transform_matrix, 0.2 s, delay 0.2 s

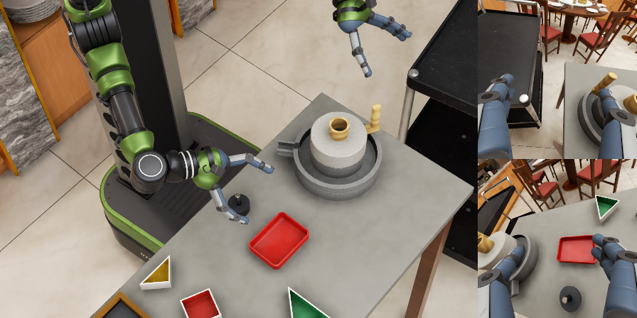R 496 -244 158, 80 27 -53, 11 -94 -32, 106, tips 0 -62 146, 12 61 147, -12 61 147. L 540 217 210, 85 -7 -52, -6 -100 3, 126, tips 0 75 145, 12 -74 147, -12 -74 147. Base. Camera 1087 -926 1624, -38 42 -83, 80 60 -6
right matrix: 0.584 0.110 0.804 0.496 -0.196 -0.942 0.271 -0.244 0.788 -0.316 -0.529 0.158; gripper: 0.106; thumb: 0.000 -0.062 0.146; index: 0.012 0.061 0.147; middle: -0.012 0.061 0.147
left matrix: 0.524 -0.065 0.849 0.540 -0.009 -0.997 -0.071 0.217 0.852 0.030 -0.523 0.210; gripper: 0.126; thumb: 0.000 0.075 0.145; index: 0.012 -0.074 0.147; middle: -0.012 -0.074 0.147
base: 0.000 0.000 0.000

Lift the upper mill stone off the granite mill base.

right matrix: 0.656 0.176 0.734 0.507 -0.067 -0.955 0.290 -0.190 0.752 -0.239 -0.614 0.183; gripper: 0.073; thumb: 0.000 -0.044 0.146; index: 0.012 0.043 0.147; middle: -0.012 0.043 0.147
left matrix: 0.524 -0.065 0.849 0.540 -0.008 -0.997 -0.071 0.217 0.852 0.030 -0.523 0.210
